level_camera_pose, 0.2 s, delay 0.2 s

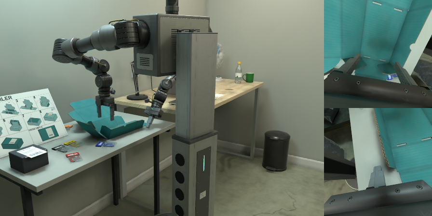R -89 547 1703, -38 79 -48, -79 0 62, 0. L -326 457 1598, 0 100 0, 79 0 -61, 96. Base. Camera 568, 0 25 97, 100 0 0
R478637676462579452421500562000 L419614649500600500579500439096 B500500500

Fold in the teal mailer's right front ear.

R477637675462579452421500562000 L418637649500600500579500439096
